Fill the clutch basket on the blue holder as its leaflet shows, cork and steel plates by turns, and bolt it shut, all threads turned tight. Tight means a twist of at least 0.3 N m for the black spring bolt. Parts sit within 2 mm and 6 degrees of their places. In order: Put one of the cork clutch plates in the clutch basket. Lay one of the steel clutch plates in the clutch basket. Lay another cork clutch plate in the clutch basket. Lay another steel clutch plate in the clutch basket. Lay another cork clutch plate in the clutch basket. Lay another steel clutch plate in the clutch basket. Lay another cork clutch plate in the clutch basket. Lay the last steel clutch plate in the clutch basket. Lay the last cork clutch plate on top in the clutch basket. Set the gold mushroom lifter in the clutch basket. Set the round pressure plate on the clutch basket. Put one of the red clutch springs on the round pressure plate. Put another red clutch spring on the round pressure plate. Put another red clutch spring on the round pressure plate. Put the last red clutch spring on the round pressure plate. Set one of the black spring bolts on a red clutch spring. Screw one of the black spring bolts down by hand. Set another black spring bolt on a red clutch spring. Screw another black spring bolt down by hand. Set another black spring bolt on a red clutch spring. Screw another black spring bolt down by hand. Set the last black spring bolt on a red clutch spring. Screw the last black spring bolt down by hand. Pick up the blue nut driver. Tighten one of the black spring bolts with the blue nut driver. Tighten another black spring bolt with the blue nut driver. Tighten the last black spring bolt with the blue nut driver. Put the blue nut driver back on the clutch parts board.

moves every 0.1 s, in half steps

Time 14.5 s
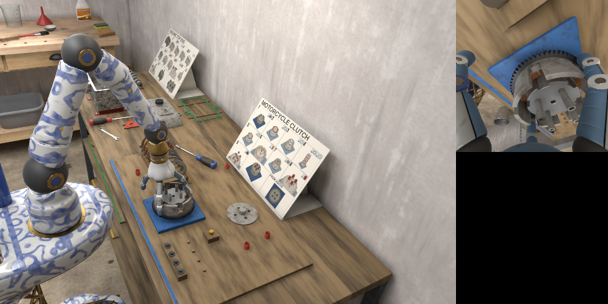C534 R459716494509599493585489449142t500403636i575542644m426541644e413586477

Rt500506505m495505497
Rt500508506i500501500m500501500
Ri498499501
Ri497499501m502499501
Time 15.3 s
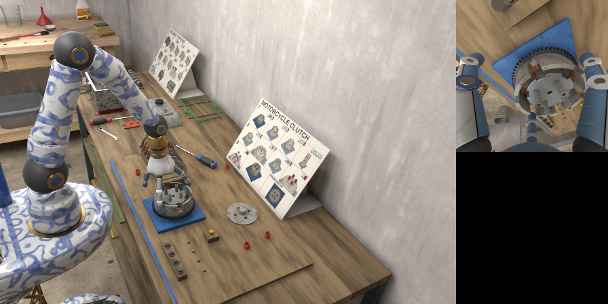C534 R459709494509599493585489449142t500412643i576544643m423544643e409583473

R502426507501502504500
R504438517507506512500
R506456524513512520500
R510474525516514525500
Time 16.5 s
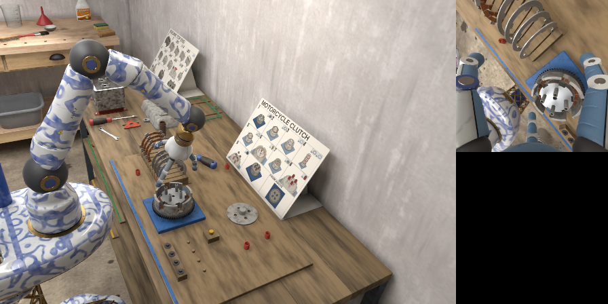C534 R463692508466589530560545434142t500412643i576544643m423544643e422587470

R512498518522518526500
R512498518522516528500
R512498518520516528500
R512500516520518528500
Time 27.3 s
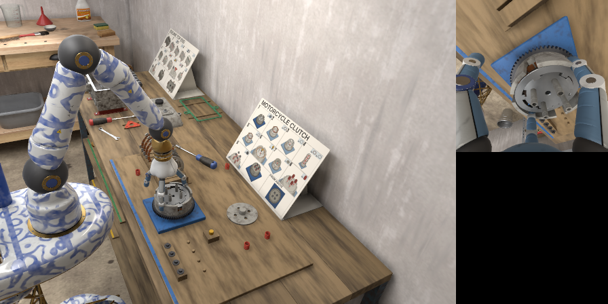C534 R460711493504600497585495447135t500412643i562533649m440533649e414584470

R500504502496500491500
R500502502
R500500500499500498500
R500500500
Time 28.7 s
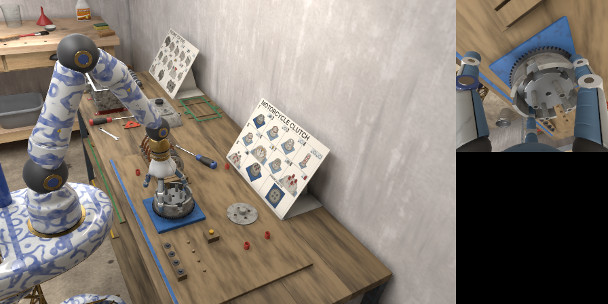C534 R460712494508600496584491447142t500408642i567536649m435536649e413584471

Rt500497496m479515485
Rt500499499i507506494m490507492
Rt500502501m499501499
Rm504498502
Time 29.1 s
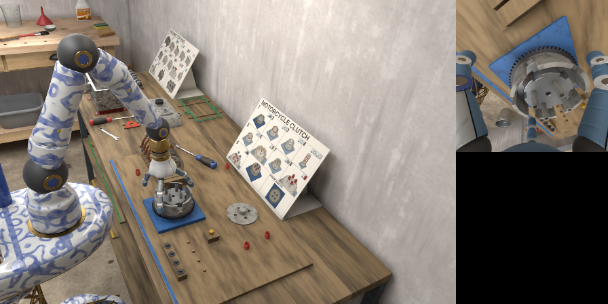C534 R460712493508600496584491447142t500404639i582547639m415549637e413584471

Rm503498503
Rt500501500
Rm501499501
R500496498
R500484498
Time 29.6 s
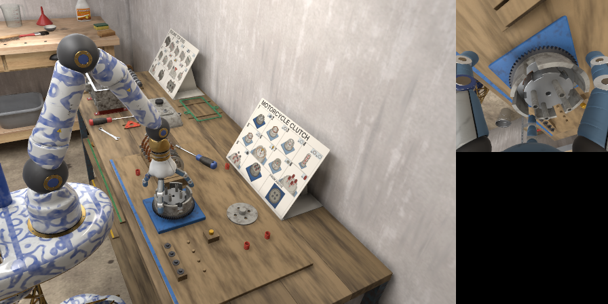C534 R460711493508600496584491447142t500406639i582547639m419547640e413584471

R500470500
R500462500
R498462500
R500476500
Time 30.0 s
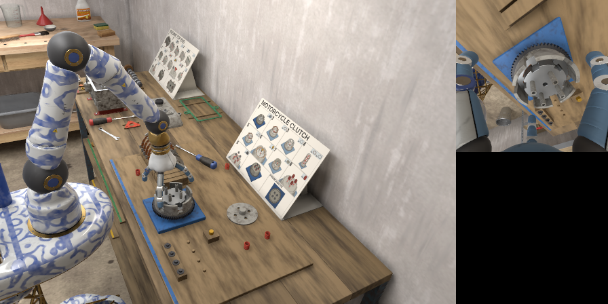C534 R460704493508600496584491447142t500406639i582547639m419547640e408582467

hold
hold
R500500500
hold
R500496500
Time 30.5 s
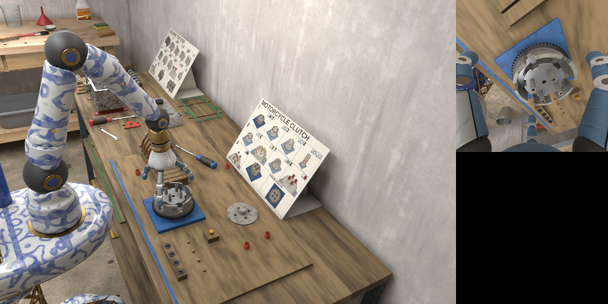C534 R460703493508600496584491447142t500406639i582547639m419547640e408581467

R500490502
R498472508
R495458519501502502500
R489458543510508511500
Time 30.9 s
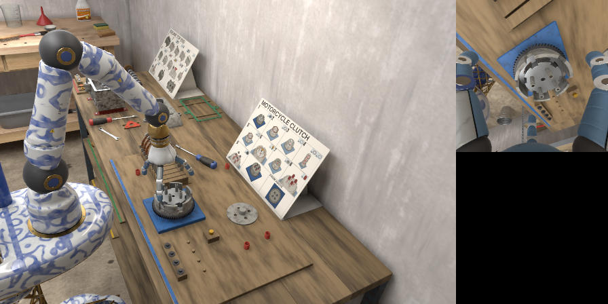C534 R459698495507600496584492447142t500406639i582547639m419547640e405580465

R485466564520514520500
R485476575525518523500
R483482574525518525500
R483484572525518525500
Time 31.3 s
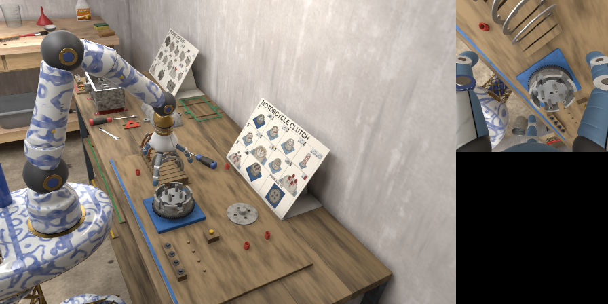C534 R456692510493599511577513437142t500406639i582547639m419547639e407581466

R485486573526518525500
R485486573527518523500
R485486573527518523500
R486486571527518523500
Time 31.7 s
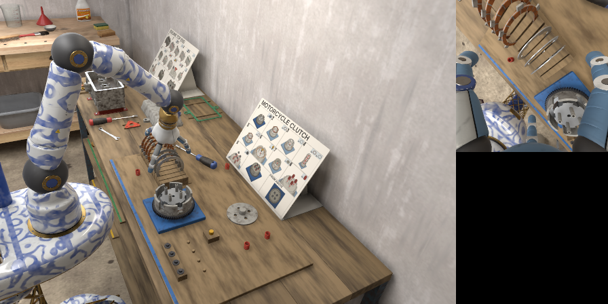C534 R452689526479593531564537433142t500406639i581547639m419547639e412583468

R488488569526518525500
R488488569526518525500
R486490569527518523500
R486494569527518523500
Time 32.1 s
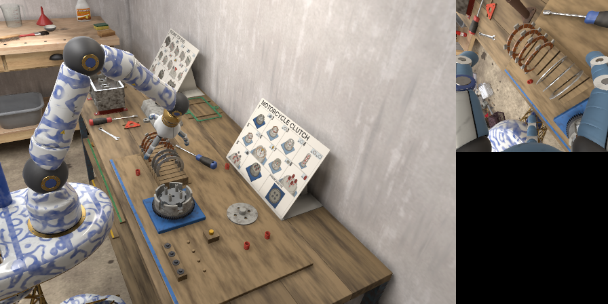C534 R449686542469581550547559434142t500406639i581547639m419547639e417585471

R485506566525518523500
R486538554516514517500
R485566542510508509500
R486576531
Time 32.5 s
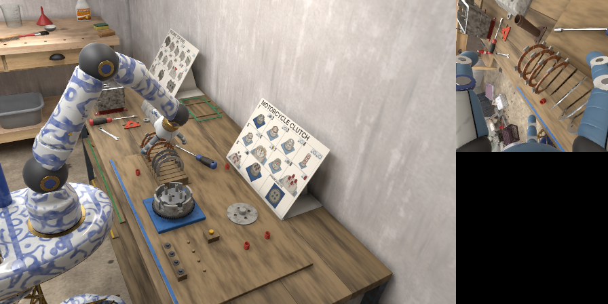C534 R446692554465570562534571439142t500406639i581547639m419547639e425591476

R487570526
R486552521
R489534520
R493516513
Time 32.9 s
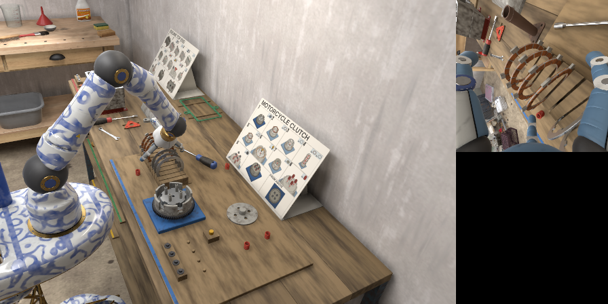C534 R444703559466570563533572439142t500406639i581547639m419547639e431596481

hold
hold
hold
Ri497498503m503498503
Ri492495504m508495504
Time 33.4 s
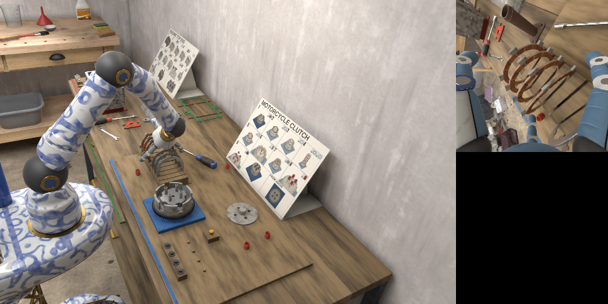C534 R443704560466570563533572439142t500406639i581547639m419547640e431597481

Ri492495504m508495504
Ri492495504m508495504
Ri491495504m509495504
Ri491495503m509495503
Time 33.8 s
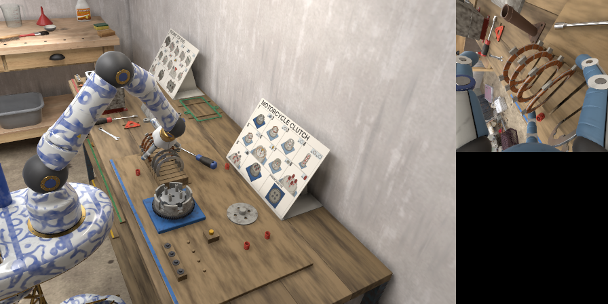C534 R443704560466570563533572439142t500406639i571541645m430540645e431597481

Ri491495503m509495503
Ri491496503m509496503
Ri490497503m510497503
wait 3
R498476500
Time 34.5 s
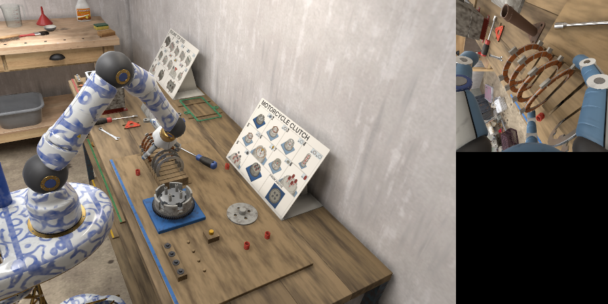C534 R444704559466570563533572439142t500406639i569539645m431539646e431597481

R498452500
R498432500499498498500
R500422498495496497500
R501410496491492494500
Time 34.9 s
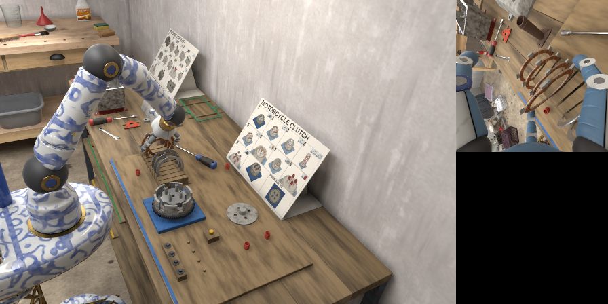C534 R443693559466570562535571439142t500406639i569538645m431539646e424591478

R501406490488488489500
R509426465484486483500
R517454440480482480500
R527484420478478480500
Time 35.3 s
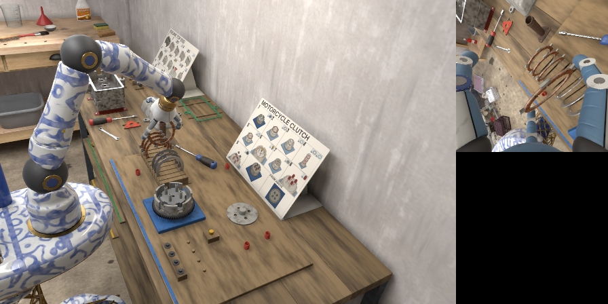C534 R445676552469581550549559436142t500406639i569538645m431538646e413584472

R529504410476478479500
R531512405476480479500
R529514402478480480500
R527518402480480482500
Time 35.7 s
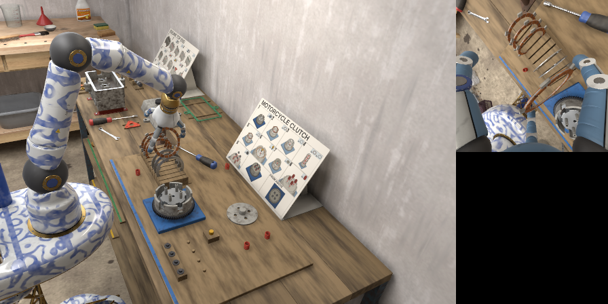C534 R450677535474590535564543436142t500406639i569538645m431538646e410582468

R527520402480482482500
R528522400480482482500
R526522399481482485500
R526522399481484485500
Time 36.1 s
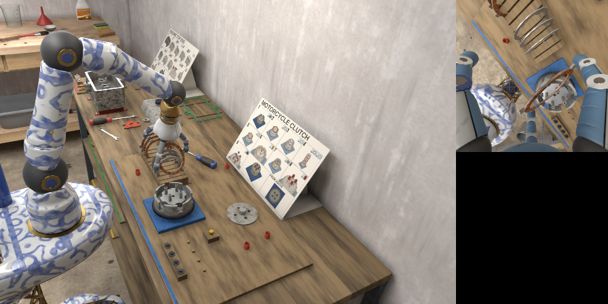C534 R457682511483597518577524441142t500406639i569538645m431538646e407580463

R527522402481484485500
R521518417483486485500
R516516438488490489500
R502518469491494494500
